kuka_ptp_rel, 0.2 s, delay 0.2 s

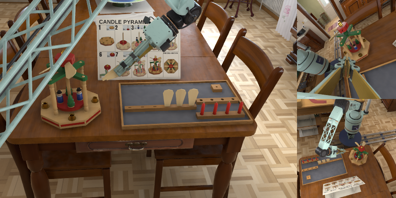R joints 42 51 76 25 97 72, 664 -371 973, -20 74 -64, 79 -27 -55, 1. Torso joints 33. Base. Camera -358 -345 1544, 82 -11 -57, -11 -99 4

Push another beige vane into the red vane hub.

PTP_REL {A1 0.35, A2 1.11, A3 4.01, A4 7.26, A5 2.79, A6 3.61}
GRIP(0.0)
